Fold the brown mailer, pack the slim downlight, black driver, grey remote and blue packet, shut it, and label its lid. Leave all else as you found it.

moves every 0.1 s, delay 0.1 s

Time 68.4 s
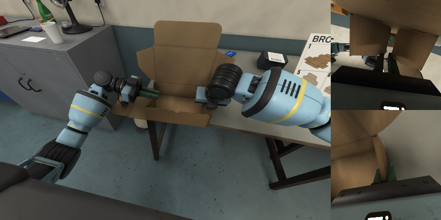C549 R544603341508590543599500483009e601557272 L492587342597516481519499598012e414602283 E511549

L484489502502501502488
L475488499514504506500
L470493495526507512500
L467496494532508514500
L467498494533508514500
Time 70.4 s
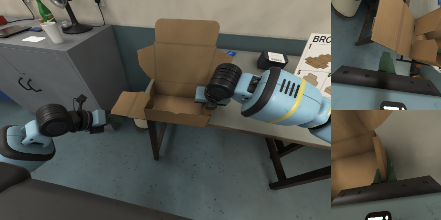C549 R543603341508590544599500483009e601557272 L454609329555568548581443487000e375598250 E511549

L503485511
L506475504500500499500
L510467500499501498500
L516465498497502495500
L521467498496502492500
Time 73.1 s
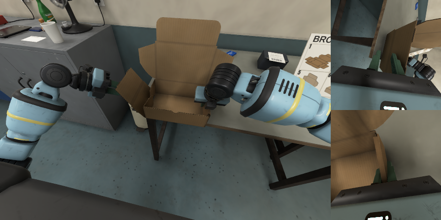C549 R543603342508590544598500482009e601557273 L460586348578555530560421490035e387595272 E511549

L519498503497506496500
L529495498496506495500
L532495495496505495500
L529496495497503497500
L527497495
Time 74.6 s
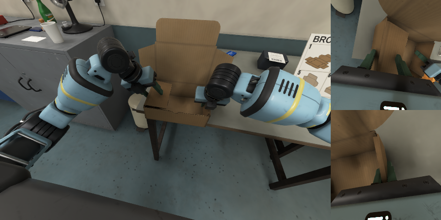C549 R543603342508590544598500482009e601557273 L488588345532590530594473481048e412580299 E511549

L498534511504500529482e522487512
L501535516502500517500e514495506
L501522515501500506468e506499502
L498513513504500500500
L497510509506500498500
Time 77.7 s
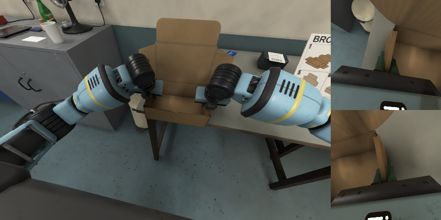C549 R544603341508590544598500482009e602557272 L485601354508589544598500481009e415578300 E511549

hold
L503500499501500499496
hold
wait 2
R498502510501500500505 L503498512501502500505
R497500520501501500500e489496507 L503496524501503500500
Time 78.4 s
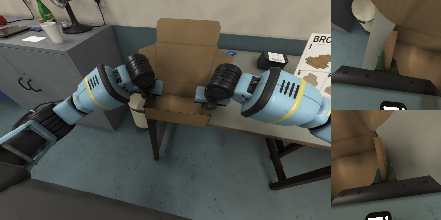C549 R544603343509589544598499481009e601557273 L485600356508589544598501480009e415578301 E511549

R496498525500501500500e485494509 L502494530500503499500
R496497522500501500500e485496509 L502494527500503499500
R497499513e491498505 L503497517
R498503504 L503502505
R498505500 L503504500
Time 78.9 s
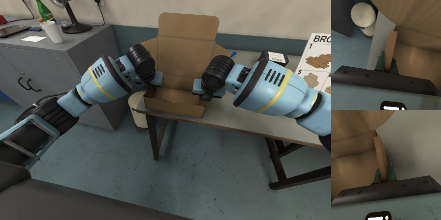C549 R543602351510589544598500478009e595555276 L485599366509589544597501477009e418575303 E511549

R497507499500499500521 L502505499500501499521
L503504500
hold
hold
R500501499 L500497500
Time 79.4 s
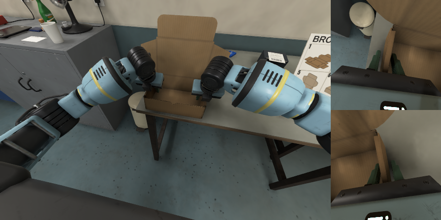C549 R543603352509590543598500479030e595555276 L486601366511589544597500476030e418575303 E511549

R499478497 L499474497
R500452493 L497449494e499475509
R509441484 L487440485500499500500
R520450474 L475449475498499501532
R533468464499500500500e537484478 L462467466496499501500e461475495
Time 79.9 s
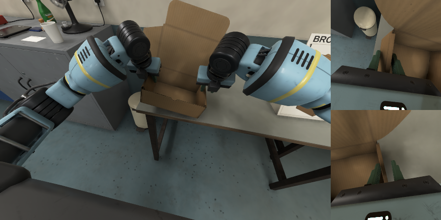C549 R544581345507589545598502481034e600546274 L482579359511589543597500476034e415566305 E511549

R549486457496502499500e546491468 L448480461494498502500e441467487
R560496453494503497495e549497461 L438486458493498502500e431463477
R500500500500500500495 L502501501500501499496
R502500500500500499495
R501500499500500498495
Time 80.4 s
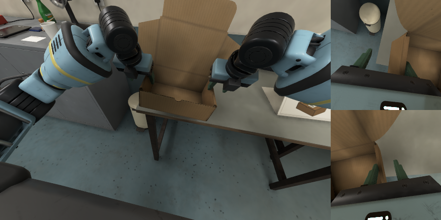C549 R546575336499589546598509485039e608545268 L477576351508590542597502477075e408560304 E511549

R503500499499501497495
R503501500
R504502501499501498495
hold
R505501500500501499496
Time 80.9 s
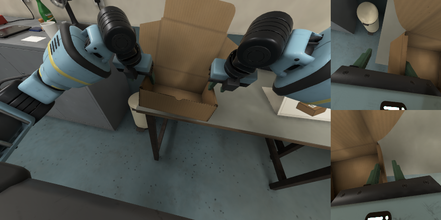C549 R546575336500589545599508485034e607544269 L477576351510590541597500476076e407561304 E511549

L497500501499500500495
R505503502 L498503504
R506506506 L499507508
R508510510 L500513514500500499495
R508513514 L501519521
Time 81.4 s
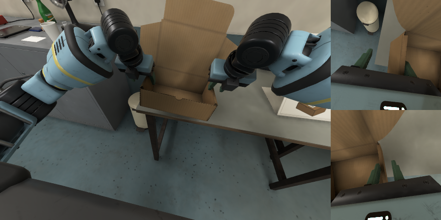C549 R546577338499589546599508485032e607545270 L479578354509591541597501476070e409562304 E511549

R509515517 L502524524500500500495
R509516517e496503502 L503527525e505506500
R509516515 L502527522500501499495
R507515512 L501525517
R507513507 L499522511
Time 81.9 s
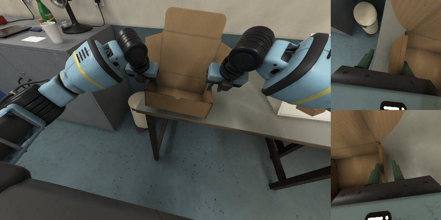C549 R548585346500589545599508485031e605548271 L481592364510591541597500476064e413566304 E511549

R506510503 L498518507
R505508501 L497515504
R505510501 L497514502
L497510502
R505505501 L496506502
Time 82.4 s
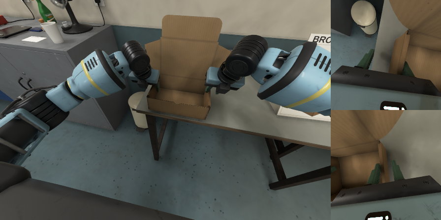C549 R548588347500589546599508485031e605550271 L482598366511591541597500476064e413569304 E511549

hold
hold
R501503502 L507502499
R497499502 L517497497500499501500
R496483502 L516480497
R498466498 L506462499
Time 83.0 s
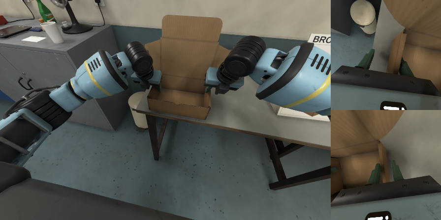C549 R548587348501589545598507484030e603549272 L486597365510591541597500476062e418567305 E511549

R503465478498500499500e509480495 L500452500e505474508
R510475459496500499500e522485485 L497454497
R526486453495501499500e532493476 L487463479498500501500
R538492455495501499500e537497469 L475474461496500501500e471487495
R544495456495501499500e538499463 L461484455495499501500e453480489
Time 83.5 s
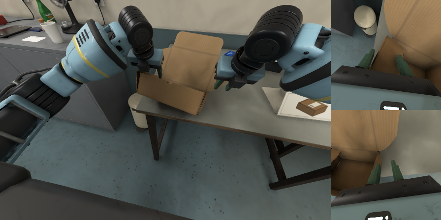C549 R555573332502591541598505483030e615542263 L483575359509591540597500476062e413557306 E511549

R545494456495501499500e537498459 L451490457494499501500e443475482
R545495456494501500500e534498457 L447494459493499501500e443480476
R545495456494501500500 L447494460493499501500e448488472
R545495456495501499500 L448494460494499501500
R545495456495500499500 L448494460494499501500
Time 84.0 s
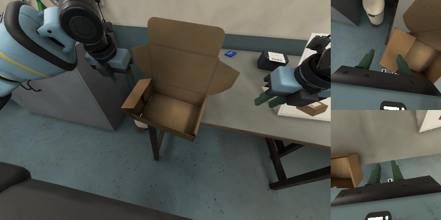C549 R578570309503594533598503481030e633541239 L457569337507595531598500478062e384548293 E511549

R545495456494500499500 L447494459494499501500
R545495456494501499500 L447493459494499501500
R545495456495501499500 L447493460493499501500
R545495456495501499500 L451493463494499501500
R545495456495501499500 L469496476496500501500
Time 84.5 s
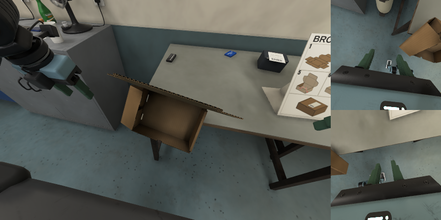C549 R602567285505597525598500480030e641541209 L429565315505597522598499480062e362544269 E511549

R542495460495501500500
R527497475
R510499492
R500500500499500499500 L499501500
hold
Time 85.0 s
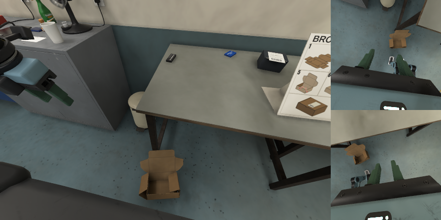C549 R617565271505598520598499480030e641540195 L424565311504598520598500479062e361544266 E511549

hold
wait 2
R500500500
R500500499 L499500500
hold
hold
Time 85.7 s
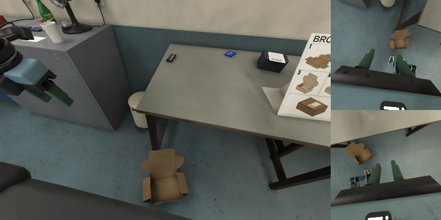C549 R616565271506598520598498479030e641540195 L424565311504598520598500479062e361544265 E511549

hold
B499499500
B497496500
B495491500
B492486500
B488481500
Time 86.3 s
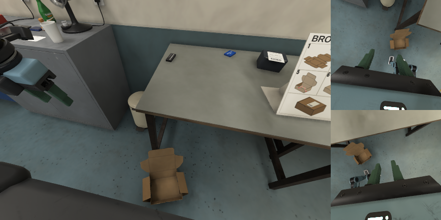C549 R616565271506598520598498479030e642540194 L424565311505598519598500479062e362544265 E511549

B485477500
R500500499 B483473500
B482470500
B480468500
B478466500
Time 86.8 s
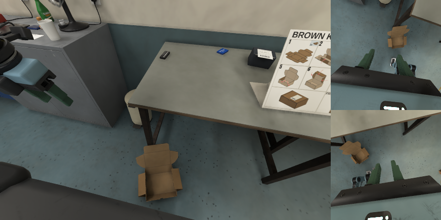C549 R616565271506598520598498479030e643540194 L424565311504598520598500479062e362544264 E511549

B477464500
B477462501
B477462501
B477463500
B477464500
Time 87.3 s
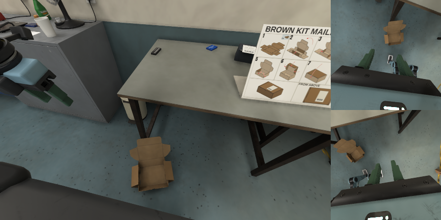C549 R616565271506598520598498480030e643540193 L423565311504598520598500479062e362544264 E511549

B478465500
B480468500
B482471500
B484474500
B486477500
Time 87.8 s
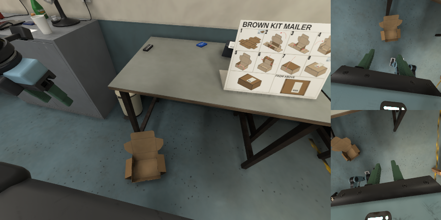C549 R616565271506598520598498480030e642541194 L423565311504598520598500479062e362544264 E511549

B488481500
B491486500
B494491500
B497496500
hold
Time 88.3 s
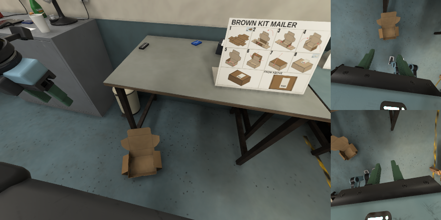C549 R616565271506598520598498480030e641541195 L423565311504598520598500479062e360544265 E511549

hold
hold
R500503500 L500503500e501504501
R500507500e500507501 L500507500e501510502
R500512500e500512501 L500511500e501515503
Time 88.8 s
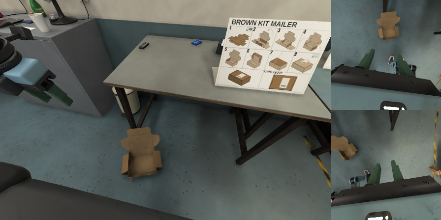C549 R616565271506598520598498479030e641541195 L423565311504598520598500479062e361545265 E511549

R500515500e500515501 L500515500e501518503
R500519500e500518500 L500519500e501522503
R500522500e500521500 L500523500e501525503
R500526500e500522500 L500526500e500526502
R501529500499500500500e500521498 L500528501499500500500e499526501
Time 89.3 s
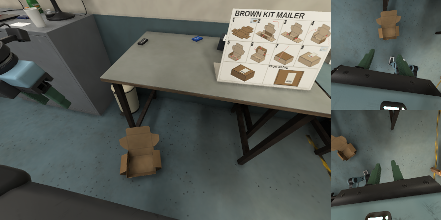C549 R616565269506598520598498480030e641541192 L423565308504598520598500479062e360547264 E511549

R501527500e500519498 L500527500e499523501
R500522501e500518499 L500522500e499520501
R500518501e500517500 L500518500e500519502
R500517500e500516499 L500517500e500519502
R500517500e500515499 L500517500e500518502
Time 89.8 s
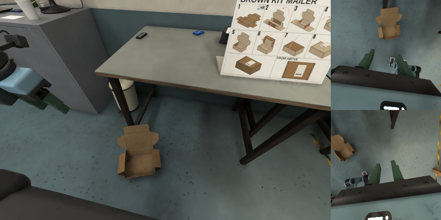C549 R615567266506598519598498480030e640540188 L422567305504598519598500479062e359548261 E511549

R500516500e500514499 L500516500e500516502
R500515500e500513499 L500515500e499515502
R500515500e500512499 L500515501e499515502
R500516500e500512499 L500515501e499516503
R500517500e499514499 L500518500e500518502
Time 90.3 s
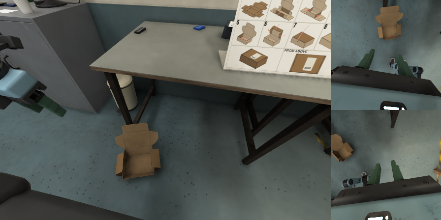C549 R615566263506598519598498480030e640538185 L422566303504598519598500479062e358547259 E511549

R500519500e499516499 L500519500e500520502
R500519500e499515498 L500519500e499520502
R500521500e499516498 L500521500e499521502
R500522500e499517499 L500521500e500523503
R500518501e499515498 L500518501e500520503
